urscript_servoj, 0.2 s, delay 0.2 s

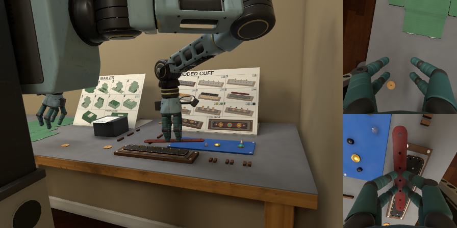R joints 90 70 -118 133 -110 70 56, 325 -239 63, 0 -1 -100, -98 -19 0, 8, tips 19 -12 131, 19 13 131, -19 13 131, -19 -12 131. L joints 83 71 -105 129 -114 93 68, 345 322 92, -4 34 -94, 99 12 0, 43, tips 19 30 131, 19 -30 131, -19 -30 131, -19 30 131. Torso joints 721. Base. Camera -368 -504 293, 91 35 -20, 35 -94 -6
servoj([1.5794, 1.2270, -2.0644, 2.3282, -1.9234, 1.2297, 0.9719]) # right
rq_move(237) # right
set_thumb([0.019, -0.012, 0.131]) # right
set_index([0.019, 0.013, 0.131]) # right
set_middle([-0.019, 0.013, 0.131]) # right
set_ring([-0.019, -0.012, 0.131]) # right
servoj([1.4469, 1.2369, -1.8341, 2.2473, -1.9828, 1.6300, 1.1834]) # left
rq_move(157) # left
set_thumb([0.019, 0.030, 0.131]) # left
set_index([0.019, -0.030, 0.131]) # left
set_middle([-0.019, -0.030, 0.131]) # left
set_ring([-0.019, 0.030, 0.131]) # left
set_torso([0.721])
set_base([0.000, 0.000, 0.0000])

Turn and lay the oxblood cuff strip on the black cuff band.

servoj([1.5147, 0.9947, -2.0004, 2.2995, -1.9294, 1.2428, 1.4240]) # right
rq_move(255) # right
set_thumb([0.019, -0.003, 0.127]) # right
set_index([0.019, -0.001, 0.125]) # right
set_middle([-0.019, -0.001, 0.126]) # right
set_ring([-0.019, 0.001, 0.125]) # right
servoj([1.4475, 1.2387, -1.8336, 2.2498, -1.9817, 1.6314, 1.1841]) # left
rq_move(155) # left
